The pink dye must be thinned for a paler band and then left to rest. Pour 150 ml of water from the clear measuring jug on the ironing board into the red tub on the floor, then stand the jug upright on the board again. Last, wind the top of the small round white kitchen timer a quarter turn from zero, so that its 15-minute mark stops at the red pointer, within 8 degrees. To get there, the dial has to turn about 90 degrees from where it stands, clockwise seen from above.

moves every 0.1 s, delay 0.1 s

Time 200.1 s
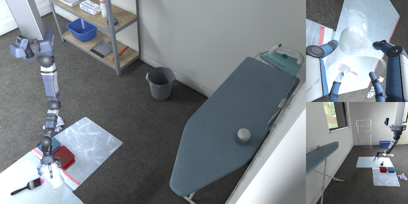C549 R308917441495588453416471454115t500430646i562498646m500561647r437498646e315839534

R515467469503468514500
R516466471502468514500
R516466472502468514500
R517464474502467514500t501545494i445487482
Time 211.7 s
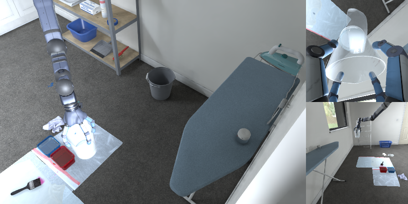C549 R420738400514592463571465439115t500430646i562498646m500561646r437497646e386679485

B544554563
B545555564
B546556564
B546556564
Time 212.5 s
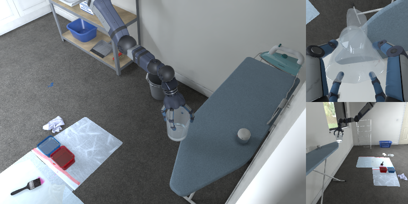C549 R533738427527592471589465470115t500430646i562498646m500561646r437497646e470679493

B541549557
B539546554
B536543551
B533540547
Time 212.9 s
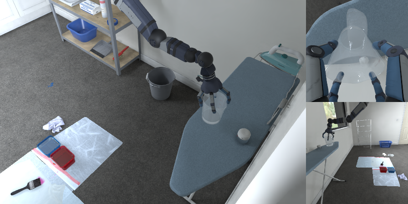C549 R579737453532592477592465486115t500430646i562498646m500561646r437497646e505679507

B531536542
B528532537
B524527533
B520523528
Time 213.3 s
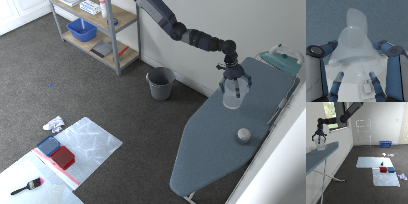C549 R610737478534592481594465498115t500430646i562498646m500561646r437497646e530679522

Rt501546494i445487483m494459491r553498487 B516518522
B512514516
B508509510
B504504505
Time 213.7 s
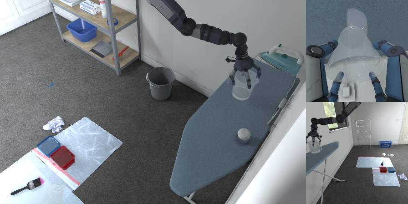C549 R625737493536592484593465505115t500430646i562498646m500561646r437497646e542679531

hold
hold
hold
hold
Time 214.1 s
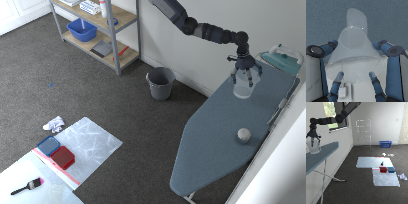C549 R627738495536592484593465505115t500430646i562498646m500561646r437497646e543679532

R500504499
R500510498501501501500
R499516496501501502500
R500518494501501502500
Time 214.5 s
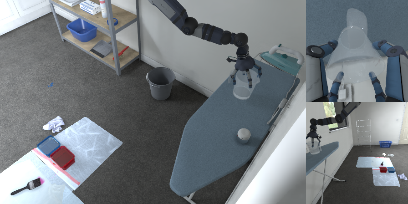C549 R627740494535592484594465505115t500430646i562498646m500561646r437497646e544678531

R499518496
R500513498
R500509500
R501505500
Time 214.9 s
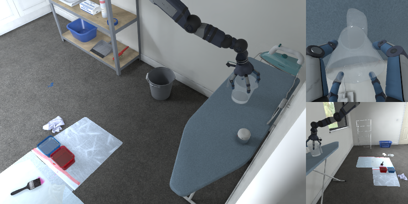C549 R626748493533593485594467503115t500430646i562498646m500561646r437497646e547674529

hold
hold
Rt501535499i453493489m497468496r541499494
R500500500t501512501i484497500m499489500r514499500
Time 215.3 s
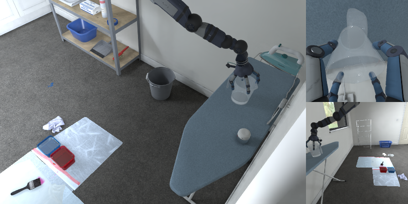C549 R627749493533593485594467504115t500430646i562498646m500561646r437497646e547673529

Rt500499500i500500501m500500501r500500501
R500499499500500500500i501500500m500501500
R500498499r500500501
R500497500t500499500i500499500m499500500r500500499
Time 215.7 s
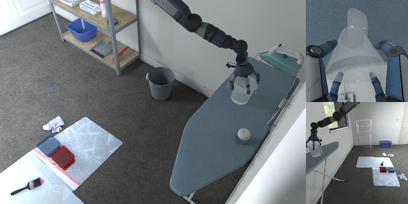C549 R627749493533593485594467504120t500427646i564498647m500563647r434497647e547672529

R500496500t500498500i502499500m499502500r498500500
R501494500t500496500i506500500m499508500r494501500
R500490500t500496500i511501500m500513500r490503500
R500485500t500496500i511502500m500513500r489503500
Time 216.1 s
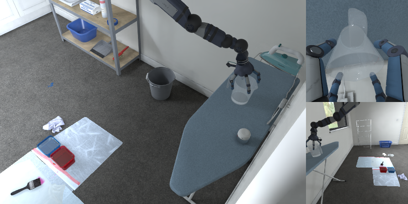C549 R627747493533593485594467504125t500425646i567498647m500566647r432497647e547673530

R500480500t500495501i510502500m500510500r490502500
R500476500t500497501r495501500
R499471500t500499500
R498467501500500501500
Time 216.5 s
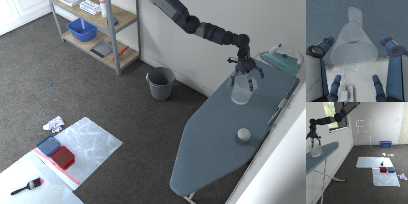C549 R627739493533593485594467504145t500419647i580500647m500580647r420500647e545676530

R488472506502500505500
R476481512505500509500
R468491514506500512500
R467497514505500513500
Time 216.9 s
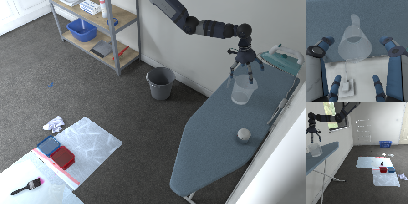C549 R621727496527595488596473503145t500419646i580500647m500580647r420500647e544678531

R473499512504500511500
R482500509504500507500
R491500504503500504500
hold
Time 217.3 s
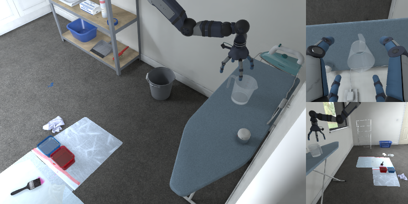C549 R609726501513599494599487501145t500419646i580500647m500580647r420500647e542680532

hold
hold
hold
hold
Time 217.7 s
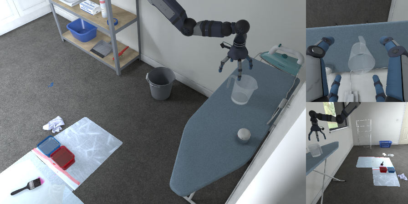C549 R608726501511599495599489501145t500419646i580500647m500580647r420500647e542680531

hold
R499500500
hold
hold
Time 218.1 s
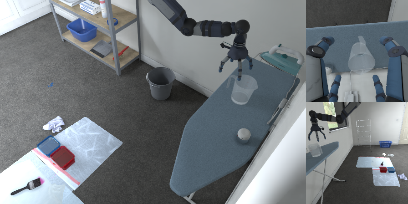C549 R608726501511599495599489501145t500419646i580500647m500580647r420500647e542680531

hold
R497501496499499500500t500505500i497500500m500497500r503500500
R492502490499497501500t500509500i493500500m500494500r507500500
R483505481500494502500t500511500i490500500m500491500r509500500
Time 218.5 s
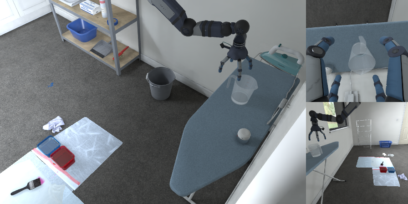C549 R608726500511599495599489502143t500421646i580500647m500580647r420500647e542680531

R477507474500492503500t500509500i490500500m500490500r510500500
R469510468500489504500t500506500i489500500m500489500r511500500
R465511465500487504500t500505500i489500500m500489500r511500500
R463515466500487504500t500505500i489500500m500489500r511500500
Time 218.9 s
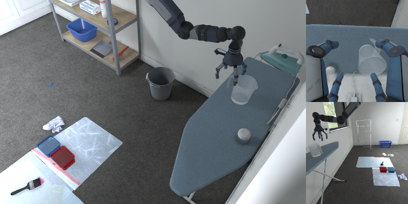C549 R598729490508600496599493514119t500433647i568500647m500568647r432500647e537682526

R464520469501488504500t500506500i496500500m500491500r504500500
R465526473501488503500t500507500i495500500m500496500r504500500
R467529476501489503500t500504500i499500500m500500499r501500500
R470529481501491503500t500505501i484500499m500486499r516500499
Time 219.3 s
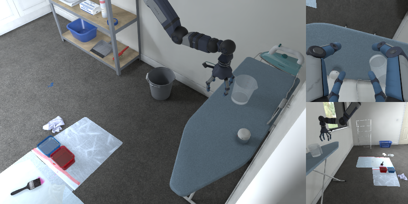C549 R582737476503600498594497533101t500440647i559500647m500557647r441500647e529685520

R477523485500493502500t500498500i499500500m500499500r501500500
R484516491500495501500t500501500i501500500m501500500r500500499
R490510494500497500500t500503500i499500500m500499500r501500500
R496505497t500503500i502500500m500502500r498500500
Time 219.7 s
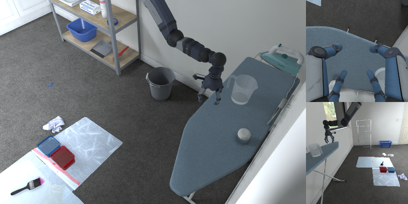C549 R571748469500600500590500544096t500442647i554500647m500554647r446500646e524688517

Rm500502500
hold
hold
hold
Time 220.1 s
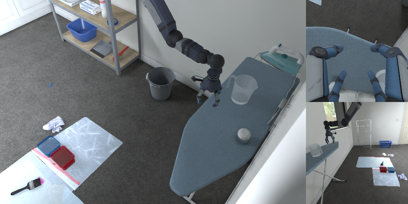C549 R570749469501600500590500544094t500445647i555500647m500555647r445500647e523688517

B506497500
B516491500
B528485500
B538480500
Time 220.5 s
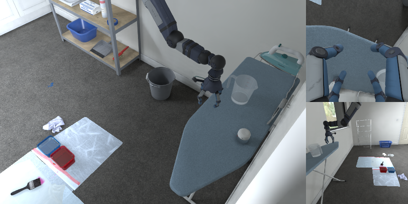C549 R572749467501600500590500544095t500444647i555500647m500555647r445500647e525688515

B546476500
B551473500
B554471500
B556470500
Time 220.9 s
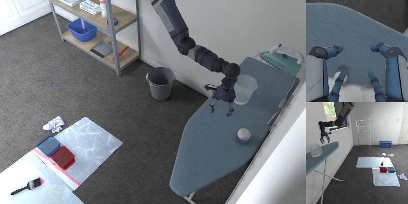C549 R587749450501600500590500544095t500444647i555500647m500555647r445500647e540688499

B554471500
B550474501
B543477501
B535482500
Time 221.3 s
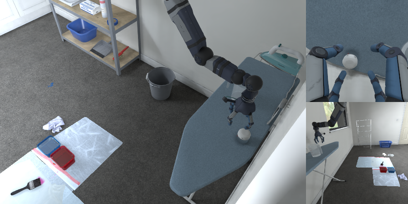C549 R605749431501600500590500544095t500444647i555500647m500555647r445500647e558688479

B524487500
B513493500
hold
hold
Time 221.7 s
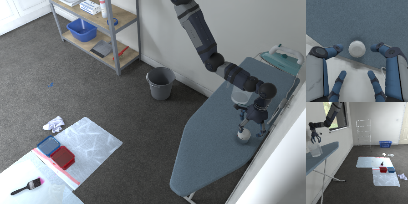C549 R614749421501600500590500544095t500444647i555500647m500555647r445500647e567688469

hold
hold
hold
R499506501t500501500i499500500m500499500r501500500
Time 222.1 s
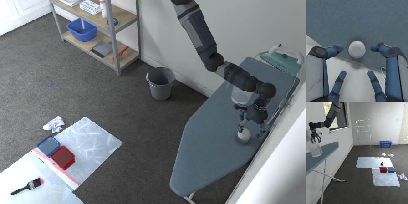C549 R614749421501600500590500544095t500444647i555500647m500555647r445500647e567688470

R498514502500501500500t500505500i495500500m500495500r505500500
R496521503
R496526502500500500500t500505500i495500500m500495500r505500500
R497527501t500505500i495500500m500495500r505500500
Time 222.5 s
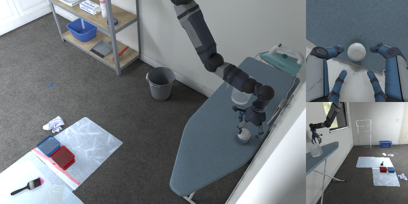C549 R613755422501600500590500544088t500448647i552500647m500552647r448500647e567689470

R500524501t500505500i495500500m500495500r505500500
R500518500t500505500i495500500m500495500r505500500
R500511500t500505500i495500500m500495500r505500500
Rt500506500i495500500m500495500r505500500
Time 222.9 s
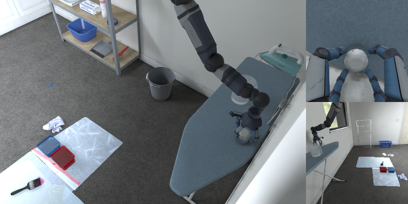C549 R613765422500600500590500544077t500454647i547500647m500547647r453500647e567688469

Rt500506500i495500500m500495500r505500500
R500500500t500506500i495500500m500495500r505500500
Rt500506500i494500500m500495500r505500500
Rt500501500i494500500m500495500r505500500
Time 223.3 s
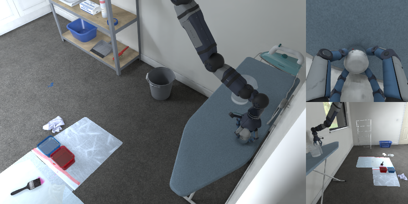C549 R613766422501600500590500544065t500461647i541500647m500541647r459500647e567688469

Ri494500500m500495500r505500500
Ri494500500m500495500r501500500
Rt500506498i493500498m500494498r507500498
Rt500515495i482500493m500482494r519500494
